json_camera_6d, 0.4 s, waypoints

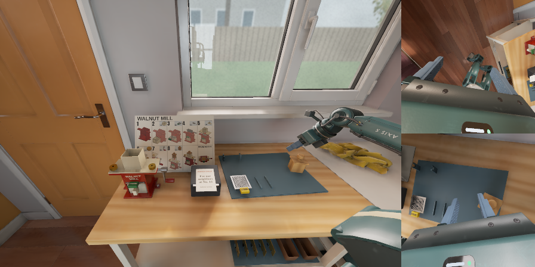R 420 61 603, -26 54 80, 89 -19 42, 44. L -523 78 -1, 0 88 48, 63 -37 68, 110. Base. Head -21 29. Camera 494, 0 -88 -48
{"right": {"position": [0.420, 0.061, 0.603], "rotation": [-0.375, -0.821, 0.431, 0.889, -0.186, 0.418], "gripper": 0.044}, "left": {"position": [-0.523, 0.078, -0.001], "rotation": [-0.778, -0.302, 0.551, 0.628, -0.374, 0.682], "gripper": 0.110}, "base": [0.000, 0.000, 0.000], "head": [-0.370, 0.498]}

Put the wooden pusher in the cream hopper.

{"right": {"position": [0.476, 0.058, 0.611], "rotation": [-0.293, -0.830, 0.474, 0.942, -0.165, 0.293], "gripper": 0.044}, "left": {"position": [-0.523, 0.078, -0.002], "rotation": [-0.778, -0.302, 0.551, 0.628, -0.374, 0.682], "gripper": 0.110}, "base": [0.000, 0.000, 0.000], "head": [-0.370, 0.498]}
